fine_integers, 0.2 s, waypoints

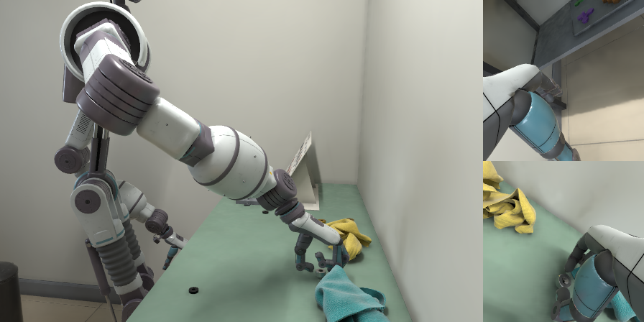R 552 -533 797, 1 -1 -100, 94 -35 1, 17, tips 24 32 133, 25 85 136, 8 54 93. L 216 303 445, -6 16 -99, -100 -1 6, 119, tips 22 14 152, 30 -130 154, 6 -130 154. Camera 181 -1447 1281, 17 97 -20, 98 -18 0
55221,-53270,79706,25690,17856,106,1736,2387,3168,13339,2530,8465,13560,835,5423,9287,21633,30338,44461,-21765,21588,2417,11900,2154,1359,15193,2990,-12967,15357,580,-13020,15446

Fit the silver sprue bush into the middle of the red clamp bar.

55381,-53299,78887,25658,17834,131,979,2404,3619,13340,2631,7660,13556,837,5424,9299,21670,30338,44483,-21760,21584,2404,11900,2156,1353,15195,2991,-12966,15358,582,-13018,15446
